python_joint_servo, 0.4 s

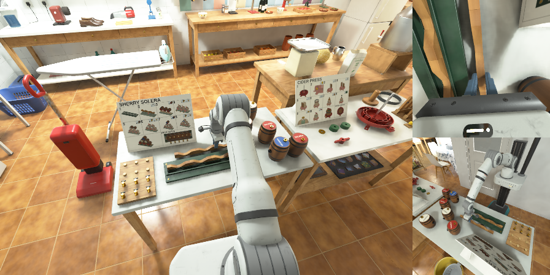R joints 5 68 69 0 43 80, 724 -61 37, 1 0 -100, 100 8 1, 17. Torso joints 600. Base. Head -11 45. Camera 4 135 853, 69 -13 -71, -19 -98 0
arm.servo_j([0.091, 1.185, 1.207, 0.000, 0.742, 1.397])
arm.gripper.move(0.017)
torso.move(0.600)
base.move(0.000, 0.000, 0.000)
head.move(-0.191, 0.792)

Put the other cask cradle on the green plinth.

arm.servo_j([0.087, 1.050, 1.362, 0.001, 0.723, 1.400])
arm.gripper.move(0.000)
